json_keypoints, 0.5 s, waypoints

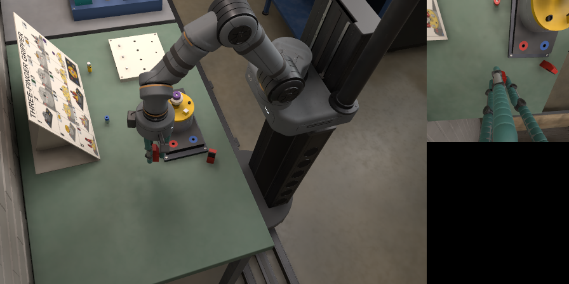R 507 115 108, 1 0 -100, -74 -67 -1, 29. Base. Camera 680 738 1138, -29 -49 -82, -93 33 12
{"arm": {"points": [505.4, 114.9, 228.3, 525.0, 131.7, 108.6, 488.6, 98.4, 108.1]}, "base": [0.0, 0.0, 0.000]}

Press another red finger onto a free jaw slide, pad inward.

{"arm": {"points": [453.2, 35.5, 311.2, 459.7, 55.4, 191.2, 447.7, 15.7, 191.1]}, "base": [0.0, -0.1, 0.000]}
